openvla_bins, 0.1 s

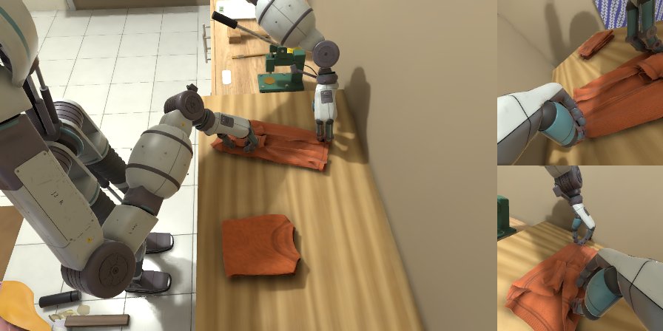R -30 -68 1166, 12 48 87, 99 -1 -13, 28, tips 21 34 153, 30 82 154, 6 82 155. L 240 -104 1208, 11 64 76, -3 -77 64, 2, tips 21 -47 153, 30 -69 154, 6 -69 154. Base. Camera 922, 0 -60 -80

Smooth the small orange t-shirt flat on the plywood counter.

129 128 129 128 128 128 59 128 128 128 128 128 128 128 128 128 128 128 128 128 128 128 7 128 129 129 128 128 128 128 128 128 128 128 128
